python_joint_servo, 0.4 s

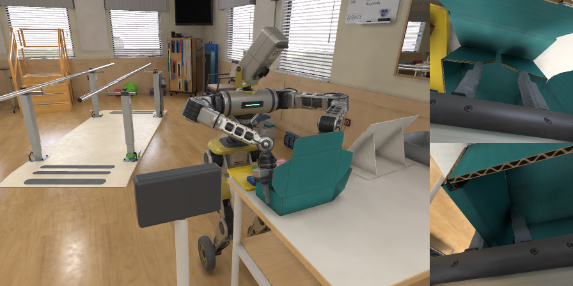R joints 102 29 -118 92 83 -57 62, 541 -126 829, 33 3 -94, -7 100 1, 29. L joints 97 22 -99 76 97 -84 -34, 522 100 882, 1 0 -100, 100 6 1, 57. Torso joints 328. Base. Camera 1340 -657 1399, -88 33 -35, 35 94 1
right.servo_j([1.784, 0.502, -2.062, 1.598, 1.443, -0.996, 1.089])
right.gripper.move(0.029)
left.servo_j([1.691, 0.390, -1.735, 1.325, 1.701, -1.474, -0.591])
left.gripper.move(0.057)
torso.move(0.328)
base.move(0.000, 0.000, 0.000)

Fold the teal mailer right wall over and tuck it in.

right.servo_j([1.768, 0.516, -2.067, 1.576, 1.451, -0.995, 1.059])
right.gripper.move(0.016)
left.servo_j([1.675, 0.386, -1.743, 1.320, 1.699, -1.465, -0.596])
left.gripper.move(0.058)
torso.move(0.327)
